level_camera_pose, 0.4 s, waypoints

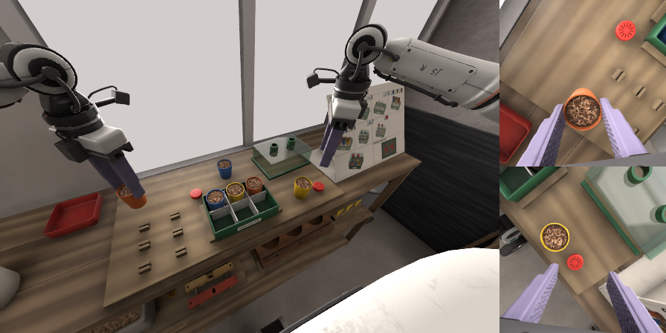R 220 295 388, 0 100 0, 33 0 94, 70. L -297 312 270, 0 100 1, 94 0 -33, 50. Base. Camera 1245, 0 66 75, 100 0 0
R555574347500600500533500594070 L426578318500600501594500467050 B500500500

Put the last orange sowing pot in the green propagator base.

L463573312500600500594500467040
